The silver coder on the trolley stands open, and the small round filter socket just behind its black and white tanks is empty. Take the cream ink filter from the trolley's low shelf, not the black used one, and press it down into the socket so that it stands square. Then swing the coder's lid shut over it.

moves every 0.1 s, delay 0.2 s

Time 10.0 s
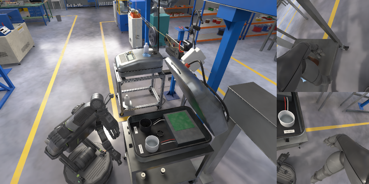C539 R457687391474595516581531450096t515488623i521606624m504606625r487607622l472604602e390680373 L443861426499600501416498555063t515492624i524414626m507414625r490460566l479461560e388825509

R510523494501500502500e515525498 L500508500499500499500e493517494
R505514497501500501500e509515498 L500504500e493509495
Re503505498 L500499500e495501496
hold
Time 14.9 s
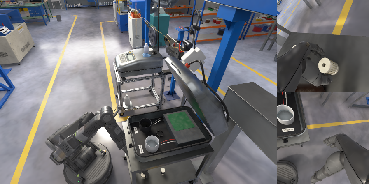C539 R463703387469593520579537451096t515488623i521606624m504606625r487607622l472604602e398694369 L510914418500600500411500545063t515492624i524414626m507414625r490460566l479461560e437837483

hold
hold
hold
Lt500495500i500504500m500505500
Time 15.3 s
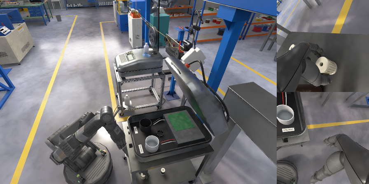C539 R463703387469593520579537451096t515488623i521606624m504606625r487607622l472604602e398694369 L510916418500600500411500545063t515492624i524414626m507414625r490460566l479461560e438837481

hold
Lt500495500i500504500m500505500
Lt500496500i500505500m500505500
Lt500496500m500505500
Lt500496500i500505500m500505500
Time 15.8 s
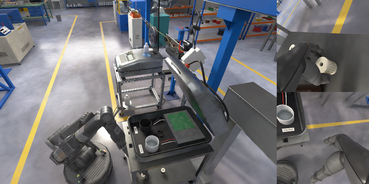C539 R463703387469593520579537451096t515488623i521606624m504606625r487607622l472604602e398694369 L510916418500600500411500545053t515487624i524418626m507419625r490460566l479461560e437837481

Lt500496500i500505500m500505500
Lt500496500i500505500m500505500
Lt500496500i500506500m500505500
Lt499500500i500506500m500505500
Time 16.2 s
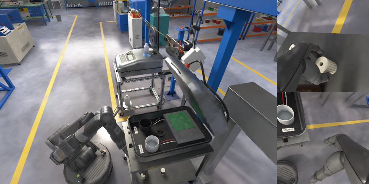C539 R463703387469593520579537451096t515488623i521606624m504606625r487607622l472604602e398694369 L510916418500600500411500545042t515483624i524425626m506426625r490460566l479461560e437837481

Lt500493499i500504499m500503499
Lt502476494i499510497m499510496r500500497l500499498
Lt504461487i498516495m499516493l501500497
L500498500t505458484i498520494m499519492r500500497l501500497
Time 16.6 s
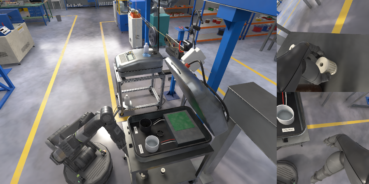C539 R463703387469593520579537451096t515488623i521606624m504606625r487607622l472604602e398694369 L510916418500600500411500545039t515482625i524429626m507429625r490460566l479461560e437837481

L500496500t504458484i498522494m500520492r500500497l501500497
L500494500r500500497
L498490500r500500497l500500498
L496484500t504462486i496520494m499519493r500500497l500500498e502499511
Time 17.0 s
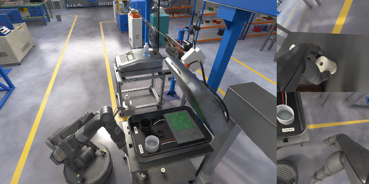C539 R463703387469593520579537451096t515488623i521606624m504606625r487607622l472604602e398694369 L510915418500600500411500545035t515479624i525429625m506429625r490460562l479461556e438837481

L491478500t503469490i497515496m499515495l500500498e500499517
L483473499499501500500t503470491m499514495r500499497l500499498
L472471498499502500500l500499498
L463470497500503500500t503467490i497516496m499515495
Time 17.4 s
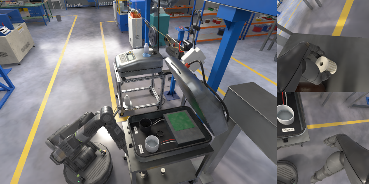C539 R463703387469593520579537451096t515488623i521606624m504606625r487607622l472604602e398694369 L507909418500600500411500545036t515480624i524429625m507429625r491460559l479460553e437837486

L457471496t504464488i497518495m499517494r499499499l500499499
L453471496500503500500t504460485i497521494m499519493
L451472496500503501500t505458483i497522493m500520492r499499499l500499499
L450472496500503501500r500498499e477501512
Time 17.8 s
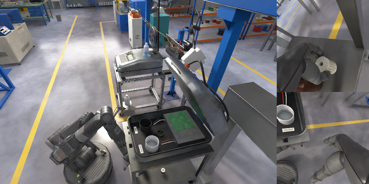C539 R463703387469593520579537451096t515488623i521606624m504606625r487607622l472604602e398694369 L491897416500600499412501548036t515480624i524429625m506429625r490459557l478459551e428839493

L451472496500503500500e482500512
L452472496501503500500e481500509
L451471497501503500500e478500506
L452470498500504500500
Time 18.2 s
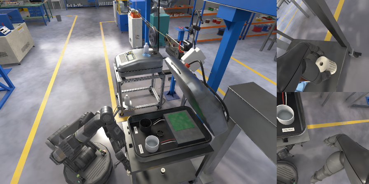C539 R463703387469593520579537451096t515488623i521606624m504606625r487607622l472604602e398694369 L471885415500600499415501552035t516479624i523428625m507429625r490457556l478458551e418840499

L454471502500506500500
L457471506500509501500
L463474509500510501500e485496514
L470477511500510500500e487495514
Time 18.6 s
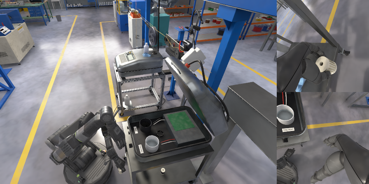C539 R463703387469593520579537451096t515488623i521606624m504606625r487607622l472604602e398694369 L451873415500600500418501558035t516479624i523428625m507429625r490457556l478458551e408839503

L479482510501509500500
L487487508501507500500
L492492505500504500500
Lt503459483i498522493
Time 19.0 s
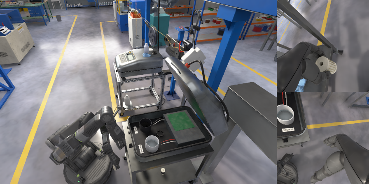C539 R463703387469593520579537451096t515488623i521606624m504606625r487607622l472604602e398694369 L440864419500600500428500569035t516479624i523428625m507429625r490457556l478458551e403837510

hold
hold
hold
hold
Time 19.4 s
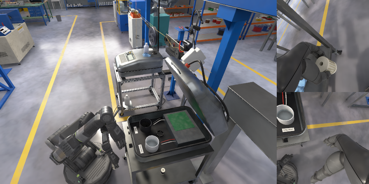C539 R463703387469593520579537451096t515488623i521606624m504606625r487607622l472604602e398694369 L439863420500600500428500570035t515479624i524429625m507429625r490457556l478458551e403837510

hold
L500500500
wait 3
R498497500 L500496500
R497491501e499494503 L500491500e494494498
R495484502499500499500e497486504 L500485500e489486497
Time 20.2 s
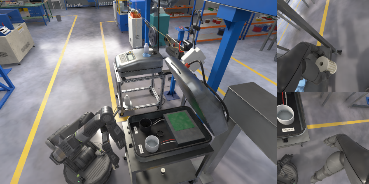C539 R463703387469593520579537451096t515488623i521606624m504606625r487607622l472604602e398694369 L439864420500600500428500570035t515479624i524429625m507429625r490457556l478458551e403837510

R494477503e496480504 L500479499499500499500e488478497
R496474502e499479507 L500476500e489475497
R498471501e502478513 L500471500e490474495
R499474500e501479512 L499474500e492475496
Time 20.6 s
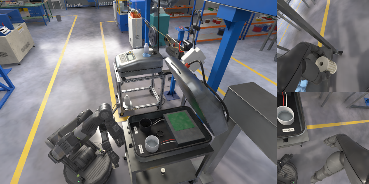C539 R462697387470593519580536451096t515488623i521606624m504606625r487607622l472604602e397689371 L440858420501600499428501570035t515479624i524429625m507429625r490457556l478458551e399832509

R500476500e500479511 L499475499e494475497
R500477500e499479509 L499477500e495474499
R499477500e498478509 L500477500e495474499
R499478500e498479509 L500478500t505459484e495475499
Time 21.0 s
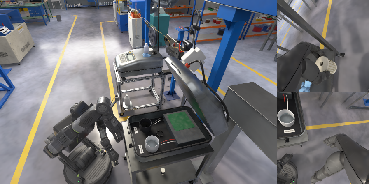C539 R462685388470593519580536451096t515488623i521606624m504606625r487607622l472604602e397680376 L440847419501600499428502570035t515479624i524429625m507429625r490457556l478458551e396821508

R500478499e499480511 L499478500e495475499
R500476499e501480518 L499476501e495475499
R500476500e502481522 L499476501e496475499
R500478500e503483523 L499478500e496476499
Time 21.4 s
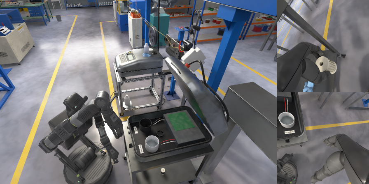C539 R462676388470593519580536451096t515488623i521606624m504606625r487607622l472604602e396670381 L440837419501600499428501570035t516479624i524429625m507429625r490457556l478458551e394810507

R500478500e503484525 L499477500e496476499
R497474501499500499500e499480519 L499477500e496475499
R492467504499500498500e492474512 L499477500e496475498
R487460506498500498500e487469508 L499477500e495475498
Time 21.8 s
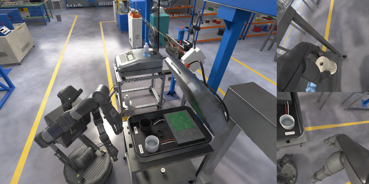C539 R462667387470593519580536451096t515488623i521606624m504606625r487607622l472604602e397663391 L440828419501600499428501570035t516479624i524429625m507429625r490457556l478458551e392799507

R486459507498500498500e487468508 L498478500e495476498
R488465507498500498500e488470503 L498482501501500501500e494476499
R493475505499500499500e489474494 L499487501e494479499
R496486502e493484494 L499492500e495488498
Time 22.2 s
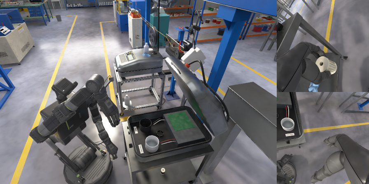C539 R458652390473595517581532451096t515488623i521606624m504606625r487607622l472604602e393650395 L440819419501600499428501570035t516479624i524429625m507429625r490457556l478458551e390788507

Re497495498 L499497499e496497499
Le498501499
L501498500
hold
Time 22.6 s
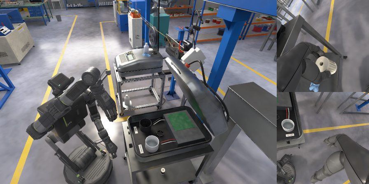C539 R456646391474595516581531450096t515488623i521606624m504606625r487607622l472604602e390643394 L439816420500600500428500570035t516479624i524429625m507429625r490457556l478458551e388783506

hold
L500495501500501500500
L502491502499502499500e513500508
Re498499497 L505484504499504499500e524498514
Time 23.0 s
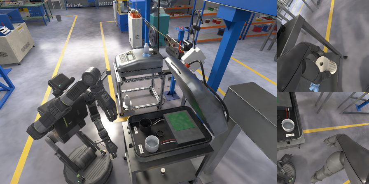C539 R456646391474595516581531450096t515488623i521606624m504606625r487607622l472604602e390643395 L439816420500600500428500570035t516479624i524429625m507429625r490457556l478458551e388783506

L508477506498506499500e526497514
L511469508497508498500
L514463510497510497500
L516457512497511497500
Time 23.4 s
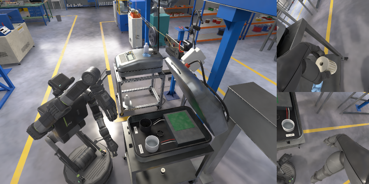C539 R456646391474595516581531450096t515488623i521606624m504606625r487607622l472604602e390643395 L441810421501600498432502573035t516479624i524429625m507429625r490457556l478458551e395782510

L517453512497512498500
L518452513496513498500
L518452513496513498500
L518452513496513498500
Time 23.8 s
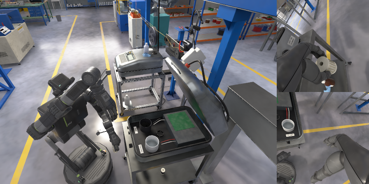C539 R456646391474595516581531450096t515488623i521606624m504606625r487607622l472604602e390644395 L448793426504600493445508583035t516479624i524429625m507429625r490457556l478458551e408779516

L518450513495513498500
L517451513495513498500
L517453513496512498500
L519454513496511499500
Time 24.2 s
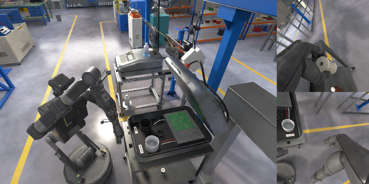C539 R456646391474595516581531450096t515488623i521606624m504606625r487607622l472604602e391644395 L456773432506599485462516591035t516479624i524429625m507429625r490457556l478458551e423772521

L522456513496510500500e529480501
Re498498495 L526463512498506500500
Re498498494 L531469511
Re499499497 L536478510502496500500
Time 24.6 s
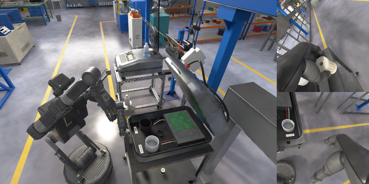C539 R456646391474595516581531450096t515488623i521606624m504606625r487607622l472604602e391644395 L465754437505598479477522595035t516479624i524429625m507429625r490457556l478458551e437763524

Re500501501 L541485510503492501500
L545491510504488502500
L548495510506485502500
L550497509506484502500
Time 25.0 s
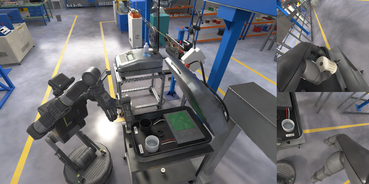C539 R456646391474595516581531450096t515488623i521606624m504606625r487607622l472604602e390643394 L480745442505598481474520594035t516479624i524429625m507429625r490457556l478458551e446756522

L550497508506484502500
L550498509506483502500
L550500509506483502500
L549504508505484502500
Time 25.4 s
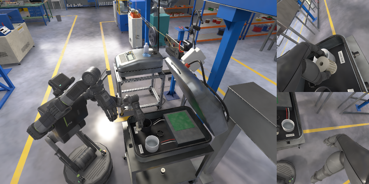C539 R456646391474595516581531450096t515488623i521606624m504606625r487607622l472604602e390643394 L501743446504599490453511588035t516479624i524429625m507429625r490457556l478458551e454748519

L548508508504484502500
L546514507503484501500
L544518507502484501500
L540522506501486500500
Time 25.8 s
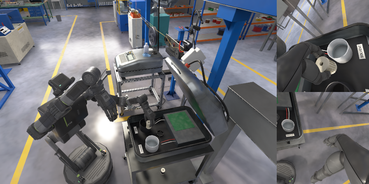C539 R456646391474595516581531450096t515488623i521606624m504606625r487607622l472604602e390643394 L522745451501600498434502575035t516479624i524429625m507429625r490457556l478458551e460741513

L535523505501487499500
L528522504501489499500
L522517502500492499500
L514512501500495499500
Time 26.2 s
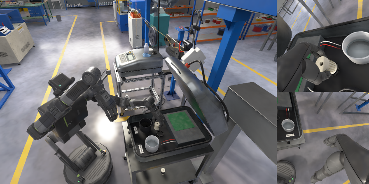C539 R456646391474595516581531450096t515488623i521606624m504606625r487607622l472604602e390643394 L540754454499600500420499560035t516479624i524429625m507429625r490457556l478458551e463739507

L508507500500496499500
L503502500
hold
hold
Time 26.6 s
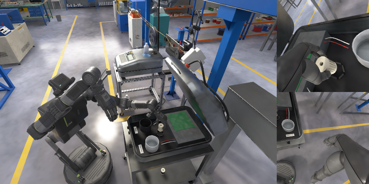C539 R456646391474595516581531450096t515488623i521606624m504606625r487607622l472604602e390643394 L547761455499600500415499552035t516479624i524429625m507429625r490457556l478458551e463738504

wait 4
L498498499
hold
hold
L498498500
hold
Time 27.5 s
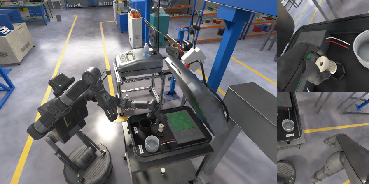C539 R456646391474595516581531450096t515488623i521606624m504606625r487607622l472604602e390643394 L547761455500600500414500552035t516479624i524429625m507429625r490457556l478458551e463738504

L498499500
L499503500
L499509501t503459484i497523493m499519493
L498516502
L498520502
L499522502t503462486i497521493m499518493
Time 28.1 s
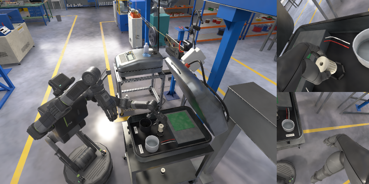C539 R456646391474595516581531450096t515488623i521606624m504606625r487607622l472604602e390643394 L547763455499600500414500552035t516479624i524429625m507429625r490457556l478458551e463739504

L499518501500500499500t502470490i497517495m500514495
L498516501t502470491
L499513500
L499512500i498516496m500514496
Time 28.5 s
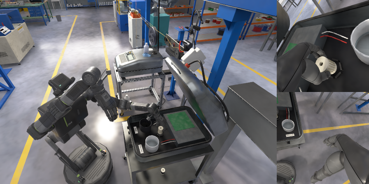C539 R456646391474595516581531450096t515488623i521606624m504606625r487607622l472604602e390643394 L547772456500600500414500552036t515479624i524429625m506429625r490457556l478458551e461743505

L499511500
L498510500
L499508500t503468490i498517495m499515495
L498507500t503465489i498518495
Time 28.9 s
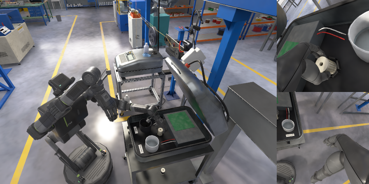C539 R456646391474595516581531450096t515488623i521606624m504606625r487607622l472604602e390643394 L547778456500600500414500552036t515480624i523429625m507429626r490457556l478458551e460745505

L498507500t504462486i498520494m499517493
L499508500t505458484i497522493m499519492
Li497522493
L498507500
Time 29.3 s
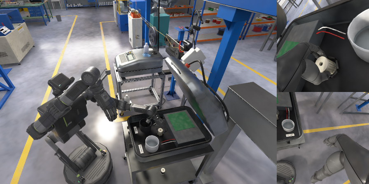C539 R456645391474595516581531450096t515488623i521606624m504606625r487607622l472604602e390643394 L547779456501600499414501552036t515480624i524429625m506429625r490457556l478458551e459745505

Lm500518493
L498506500t502478494i499511497m500510497
L498504500t501500500i499500500m500501500
L498501500t500501500i500499500m500499500
L498499500t500501500i500498500m500498500
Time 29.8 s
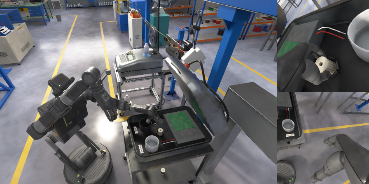C539 R456646391474595516581531450096t515488623i521606624m504606625r487607622l472604602e390643394 L547779456501600499414501552036t515480624i523429625m506430625r490457556l478458551e459745505

L498497500t500501500i500498500m500498500
Lt500502500i500497500m500498500
L498495500t500507500i500492500m500492500r500502504l500501503
L498493500t500506500m500492500r500501503
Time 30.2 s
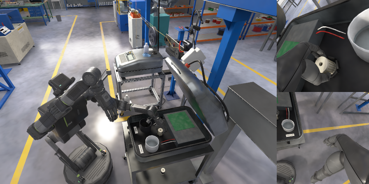C539 R456646391474595516581531450096t515488623i521606624m504606625r487607622l472604602e390643394 L547779456500600500414500552041t515483624i523426625m506427625r490457556l478458551e459745505

L499488500t500503500r500502507l501502506
L499482500r500500504l500501503
L498474500r500500504
L497465499r500500502l500500502
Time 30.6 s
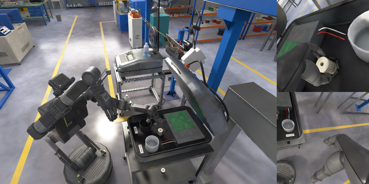C539 R456645391474595516581531450096t515488623i521606624m504606625r487607622l472604602e390643394 L547777456500600500414500552054t514489624i523419625m506419625r490458560l478460554e460745505

L495458499r500500502
L494452499500500499500
L493449499499499498500r500501501l501500502
L492447500498498497500r500501501
